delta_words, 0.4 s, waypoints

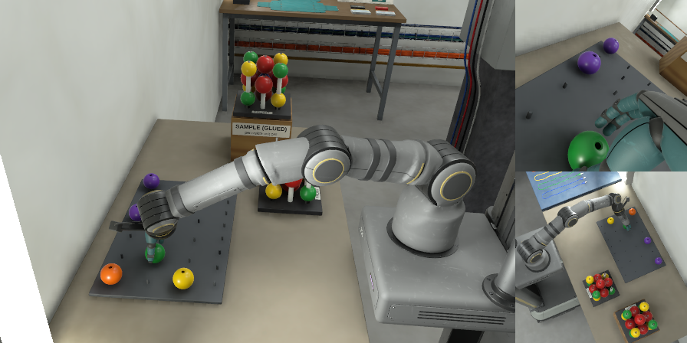R -199 705 800, -17 98 1, 5 0 100, 49, tips 13 8 105, 18 70 105, 3 70 105. Base. Camera 747, 2 53 85, 100 -4 0

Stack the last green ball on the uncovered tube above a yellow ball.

R down 10 tipaway 0 close 18t501515499i500490500m500494500 B500500500
